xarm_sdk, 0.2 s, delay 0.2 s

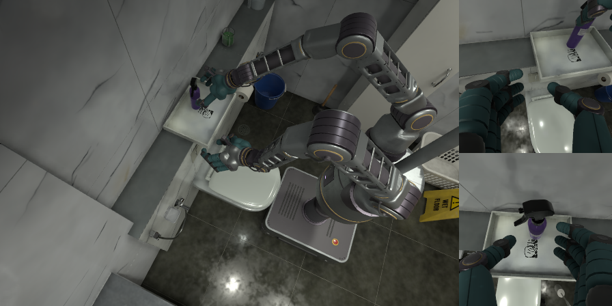R 933 -72 1091, 61 1 -79, 6 -100 3, 99, tips 0 -65 232, 37 63 234, 0 62 235, -37 62 234. L 751 176 1043, 71 -16 -69, -19 -98 3, 60, tips 0 45 232, 37 -43 234, 0 -43 235, -37 -43 235. Camera 515 681 2305, 12 -38 -92, -91 -42 5
right.set_servo_cartesian([933.5, -72.3, 1090.6, 177.8, -37.9, 4.6])
right.set_gripper_position(417)
right.move_thumb(0.0, -64.9, 231.9)
right.move_index(36.8, 62.7, 234.3)
right.move_middle(0.0, 62.4, 234.5)
right.move_ring(-36.8, 62.4, 234.5)
left.set_servo_cartesian([750.5, 176.0, 1042.8, 177.6, -46.3, -9.1])
left.set_gripper_position(252)
left.move_thumb(0.0, 45.4, 231.7)
left.move_index(36.8, -42.7, 234.5)
left.move_middle(0.0, -42.7, 234.6)
left.move_ring(-36.8, -42.8, 234.5)

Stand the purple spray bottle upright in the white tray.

right.set_servo_cartesian([883.1, -72.7, 1153.5, 177.6, -37.3, 4.6])
right.set_gripper_position(421)
right.move_thumb(0.0, -65.9, 231.9)
right.move_index(36.9, 63.2, 234.4)
right.move_middle(0.0, 62.9, 234.5)
right.move_ring(-36.9, 63.0, 234.5)
left.set_servo_cartesian([749.7, 176.1, 1043.4, 177.7, -46.3, -9.1])
left.set_gripper_position(253)
left.move_thumb(0.0, 45.5, 231.6)
left.move_index(36.9, -42.8, 234.4)
left.move_middle(0.0, -42.8, 234.6)
left.move_ring(-36.9, -43.2, 234.4)
